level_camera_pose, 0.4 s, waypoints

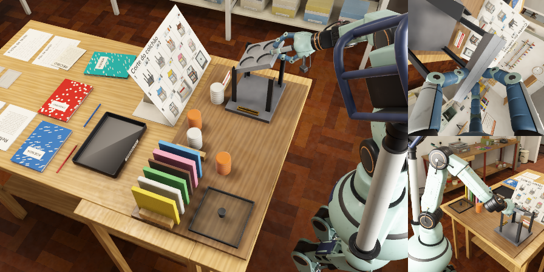R 206 980 1102, -78 51 36, -47 -86 21, 26, tips 0 -23 146, 18 9 145, -17 9 145. Base. Camera 1257, -4 80 60, 100 6 0
R552745525422551536453414521026t500500500i500500500m500500500 B500500500

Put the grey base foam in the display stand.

R552777525422552535453414522011t500506498i498497498m503496498
